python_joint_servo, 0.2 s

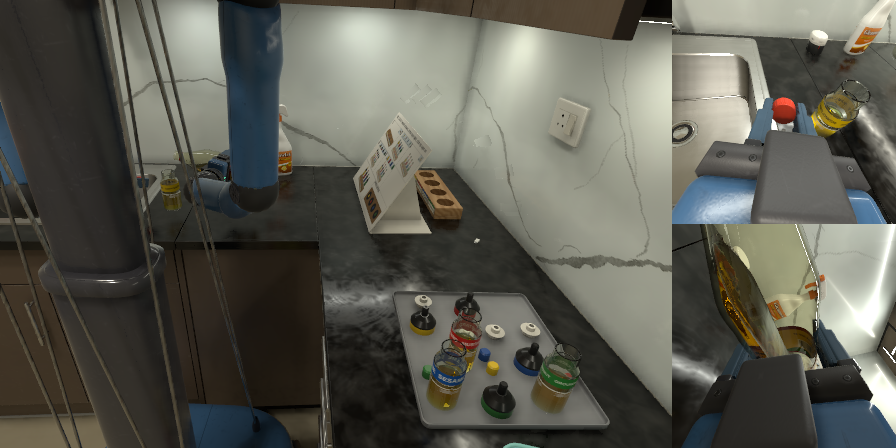R joints -41 -4 80 81 50 -151, 532 -44 143, 99 -14 -5, 2 -20 98, 78. L joints 18 -18 96 68 -33 -78, 492 232 90, 90 -23 -38, -25 -97 0, 31. Torso joints 830. Base. Camera -675 -368 616, 88 -1 -48, 1 -100 5
right.servo_j([-0.719, -0.077, 1.391, 1.409, 0.872, -2.642])
right.gripper.move(0.078)
left.servo_j([0.312, -0.323, 1.680, 1.181, -0.568, -1.355])
left.gripper.move(0.031)
torso.move(0.830)
base.move(0.000, 0.000, 0.000)

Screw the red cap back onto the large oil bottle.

right.servo_j([-0.623, -0.113, 1.465, 1.400, 0.708, -2.606])
right.gripper.move(0.074)
left.servo_j([0.313, -0.332, 1.739, 1.105, -0.603, -1.238])
left.gripper.move(0.026)
